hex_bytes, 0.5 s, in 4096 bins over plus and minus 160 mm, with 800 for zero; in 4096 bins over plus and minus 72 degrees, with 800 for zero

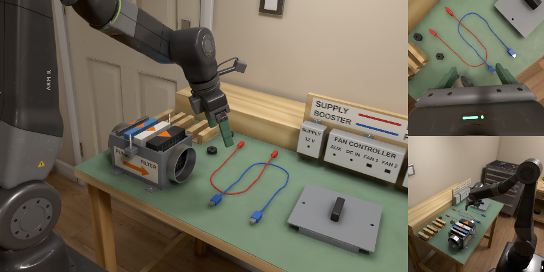R 56 427 837, 31 94 12, 34 0 -94, 92. Base. Camera 588, 2 47 88, 100 -4 0

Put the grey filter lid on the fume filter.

BBAC07A74748809A0D29A800800800
